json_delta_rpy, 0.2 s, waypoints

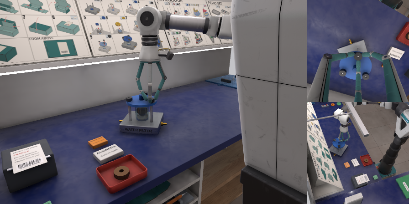R 567 -182 140, 0 0 -100, 13 99 0, 26, tips 0 -20 199, 16 12 199, -15 11 200. Base. Camera -56 272 408, 75 -56 -35, -60 -80 -2

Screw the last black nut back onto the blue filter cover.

{"arm": {"position": {"x": -0.7, "y": -0.2, "z": 4.7}, "rotation": {"roll": 0.0, "pitch": 0.1, "yaw": 0.1}, "grip": 0.18, "thumb": {"thumb_x": 0.0, "thumb_y": -5.5, "thumb_z": 0.0}, "index": {"index_x": 5.0, "index_y": 2.0, "index_z": 0.0}, "middle": {"middle_x": -6.0, "middle_y": 2.5, "middle_z": 0.0}}, "base": {"forward": 0.0, "left": 0.1, "turn_left": 0.0}}
